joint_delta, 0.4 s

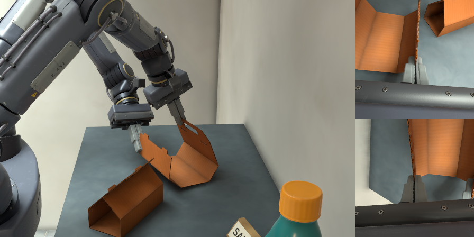R joints -26 53 17 82 -54 49 -35, 542 93 127, 37 9 -92, -90 -21 -38, 1. L joints 25 40 16 113 37 34 60, 436 99 57, 10 -76 -64, -97 -23 12, 1. Torso joints 470. Base. Camera 209 -1032 581, 26 90 -36, 96 -28 0

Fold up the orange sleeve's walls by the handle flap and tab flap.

R530452511599449398450499 L456536447432547605712499 B500500500
